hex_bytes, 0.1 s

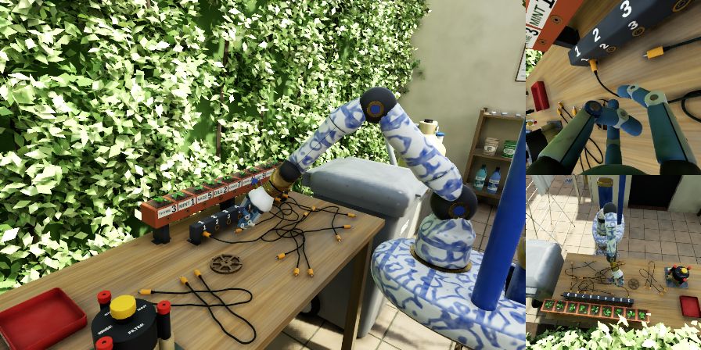R -57 512 1007, -64 77 3, 77 64 -5, 24, tips 0 29 102, 13 8 146, -14 8 146. Base. Camera 602, 1 32 95, 100 -4 0

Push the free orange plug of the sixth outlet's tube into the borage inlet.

8E08507C17EC6C0671D55800800800800800800800800800800800800
